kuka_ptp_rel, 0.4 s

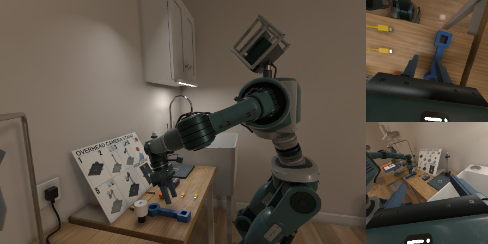R joints -35 37 64 125 -46 83 -55, 272 -347 1068, 53 83 -16, 84 -53 0, 110. L joints 70 61 -91 97 -91 86 -142, 379 327 796, -31 -1 -95, -3 100 0, 44. Torso joints 373. Base. Camera 44 946 1169, 40 -91 -11, -92 -39 -5

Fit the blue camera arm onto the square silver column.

L: PTP_REL {A1 -1.39, A2 2.45, A3 -0.21, A4 -2.04, A5 -0.36, A6 -1.09, A7 -5.29}
